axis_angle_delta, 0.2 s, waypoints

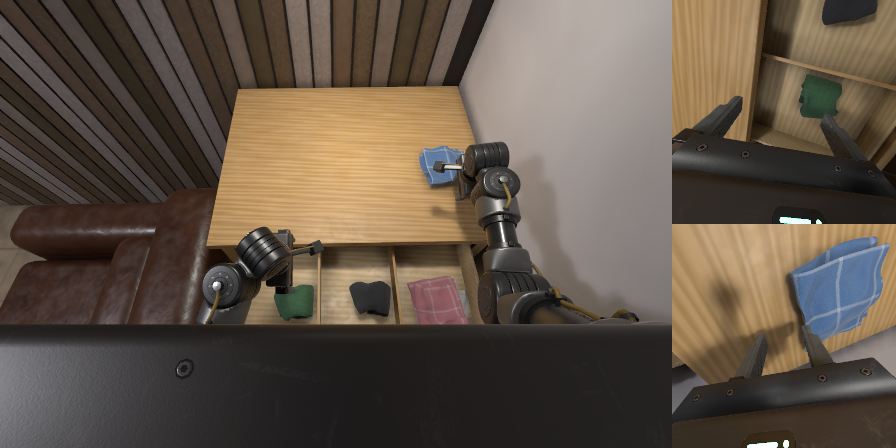R 610 -358 868, 29 -12 -95, 96 3 29, 49. L 368 113 892, 27 -7 -96, -96 -2 -26, 110. Base. Head 0 62. Camera 114 0 1577, 47 0 -88, 0 -100 0

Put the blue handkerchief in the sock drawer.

right position: 1.4 0.0 0.1; rotation: 0.24 0.97 0.00 2.1; gripper: 5.2
left position: 0.0 0.0 0.0
base: 0.0 0.0 0.0
